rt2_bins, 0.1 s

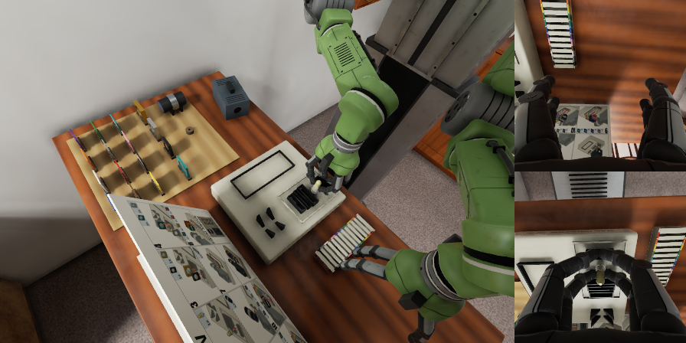R 255 64 83, 2 0 -100, 0 100 0, 0, tips 18 -9 145, 18 6 144, -18 14 147, -18 -14 147. L 383 306 151, 0 0 -100, -1 100 0, 126, tips 18 74 147, 18 -74 147, -18 -74 147, -18 74 147. Base. Camera 628 192 623, -39 -38 -83, -78 63 8

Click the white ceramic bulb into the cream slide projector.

0 128 128 129 128 128 128 255 128 128 128 128 128 128 128 128 128 128 128 128 128 128 128 128 128 128 0 128 128 128 128 128 128 128 128 128 128 128 128 128 128 128
